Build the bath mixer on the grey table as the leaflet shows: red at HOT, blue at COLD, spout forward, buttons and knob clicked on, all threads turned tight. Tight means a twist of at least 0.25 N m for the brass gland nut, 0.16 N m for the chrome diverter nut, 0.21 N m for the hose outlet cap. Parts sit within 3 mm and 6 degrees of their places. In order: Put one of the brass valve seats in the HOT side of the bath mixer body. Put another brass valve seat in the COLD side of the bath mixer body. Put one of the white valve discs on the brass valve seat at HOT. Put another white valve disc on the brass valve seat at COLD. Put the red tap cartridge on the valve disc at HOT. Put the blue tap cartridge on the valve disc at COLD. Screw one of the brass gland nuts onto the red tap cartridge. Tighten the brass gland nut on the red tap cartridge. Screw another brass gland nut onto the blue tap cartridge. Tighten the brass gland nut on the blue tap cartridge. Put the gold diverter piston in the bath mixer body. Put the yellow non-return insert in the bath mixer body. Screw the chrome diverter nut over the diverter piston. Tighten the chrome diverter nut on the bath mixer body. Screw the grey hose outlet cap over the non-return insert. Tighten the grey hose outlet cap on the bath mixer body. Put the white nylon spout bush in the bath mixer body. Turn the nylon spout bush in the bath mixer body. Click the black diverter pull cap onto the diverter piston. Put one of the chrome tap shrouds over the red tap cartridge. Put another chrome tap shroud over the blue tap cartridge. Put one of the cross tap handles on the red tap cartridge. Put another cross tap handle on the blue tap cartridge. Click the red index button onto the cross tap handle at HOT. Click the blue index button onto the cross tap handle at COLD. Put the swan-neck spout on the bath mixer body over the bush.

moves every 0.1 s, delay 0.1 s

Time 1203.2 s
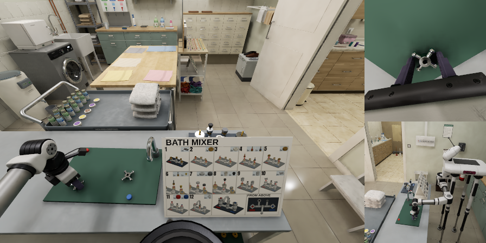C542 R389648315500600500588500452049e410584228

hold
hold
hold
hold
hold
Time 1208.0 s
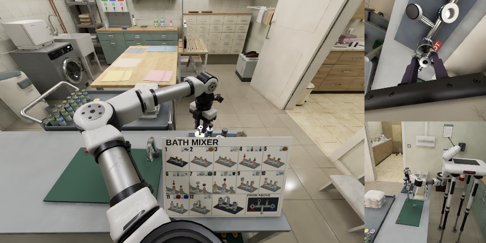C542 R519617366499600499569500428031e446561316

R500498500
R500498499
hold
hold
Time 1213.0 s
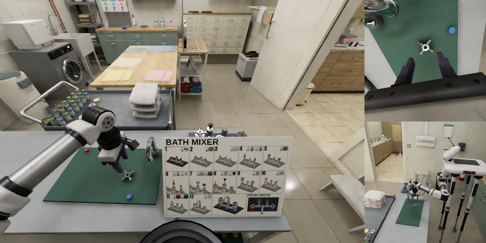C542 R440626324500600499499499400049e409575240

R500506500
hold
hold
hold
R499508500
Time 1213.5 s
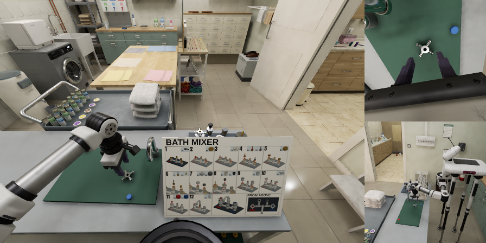C542 R440630323500600499498499400049e409577240

R498517501
R498527501
R499530501
R500528500
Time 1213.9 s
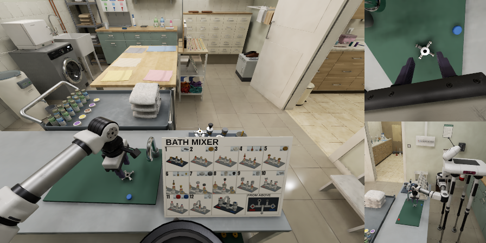C542 R439636324500600499499499400049e409579240

R500523500
R500517500
R500513500
R500507500
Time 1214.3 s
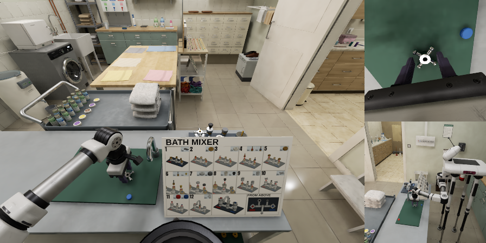C542 R439646324500600499498499400049e409584240

hold
R500500500
hold
hold
R500500500500500500476
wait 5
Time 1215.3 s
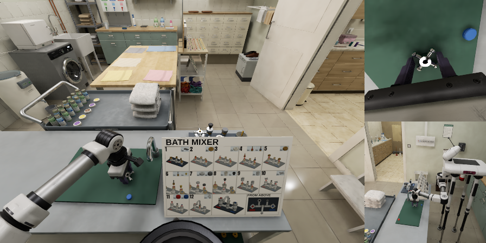C542 R439647324500600499498499400049e409585240

hold
hold
hold
hold
R500496500
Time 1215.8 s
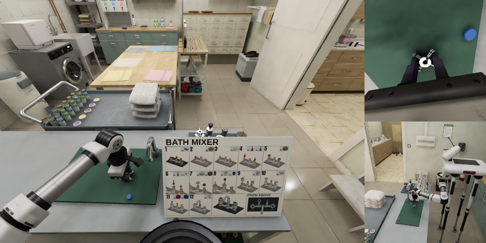C542 R439647324500600499498499400031e409585240

R500490500500500500490
R500478500
R501465501
R504452501
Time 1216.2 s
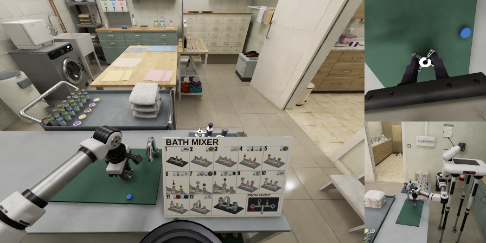C542 R439642324500600500499500400031e409583239

R507443502e500476506
R512439503e501474511
R518440506499499500500e502469517
R527444509499497500500e504466524
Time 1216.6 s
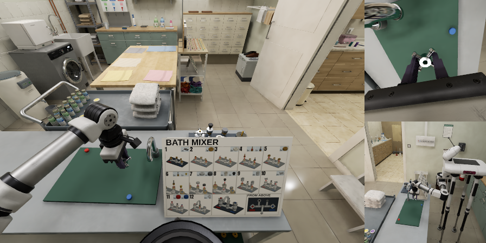C542 R443619325499600500499500400031e409573242

R537451512500494500500e506467529
R547464514500492499500e508470535
R555478516500490499500
R559491518500488499500
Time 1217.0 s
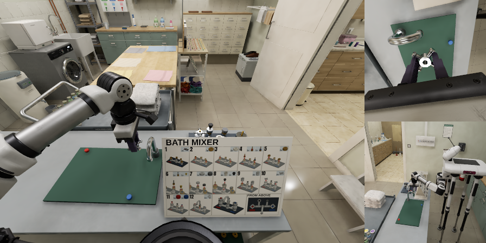C542 R459601330500600499508499400031e411560253

R561500519500487500500
R562504519500487500500
R562505519501488499500
R561505519501488499500e527492552
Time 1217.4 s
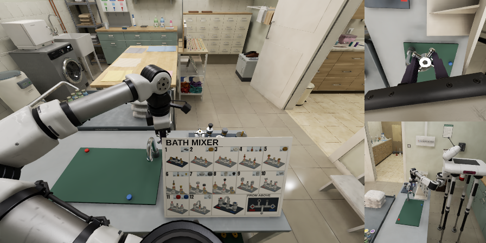C542 R483601338499600499525499403031e418551273

R561505519500488499500e530503556
R562505520500487500500e535503556
R562506519500487500500
R561505519501488500500e542497546
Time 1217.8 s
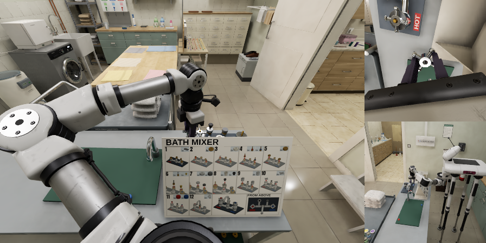C542 R508603346499600499542499409031e430549295

R561504519501488499500e544508546
R561505519501487499500e547510543
R561506519500487500500
R561506519500489500500
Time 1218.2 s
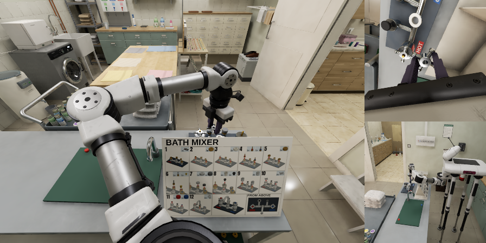C542 R533605353499600499557500418031e449550314

R561506519501490500500
R560510519501492500500
R557514519501494499500
R546518515
